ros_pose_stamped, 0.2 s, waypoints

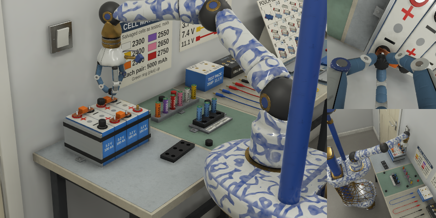R 650 16 155, 1 0 -100, 1 100 0, 18, tips 0 -17 146, 15 8 146, -15 8 146. Base. Camera -502 1179 853, 57 -70 -43, -77 -63 2
pose: {position: {x: 0.6502, y: 0.0165, z: 0.1549}, orientation: {x: 0.007, y: 1.000, z: -0.001, w: 0.004}}
gripper: {position: 0.0183}
thumb: {thumb_x: 0.0000, thumb_y: -0.0169, thumb_z: 0.1457}
index: {index_x: 0.0149, index_y: 0.0085, index_z: 0.1458}
middle: {middle_x: -0.0152, middle_y: 0.0084, middle_z: 0.1458}
base: {forward: 0.0000, left: 0.0000, turn_left: 0.000}

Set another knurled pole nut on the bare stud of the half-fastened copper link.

pose: {position: {x: 0.6484, y: 0.0172, z: 0.1506}, orientation: {x: 0.007, y: 1.000, z: 0.000, w: 0.004}}
gripper: {position: 0.0040}
thumb: {thumb_x: 0.0000, thumb_y: -0.0052, thumb_z: 0.1400}
index: {index_x: 0.0008, index_y: -0.0003, index_z: 0.1379}
middle: {middle_x: -0.0002, middle_y: -0.0001, middle_z: 0.1373}
base: {forward: -0.0004, left: 0.0000, turn_left: 0.000}
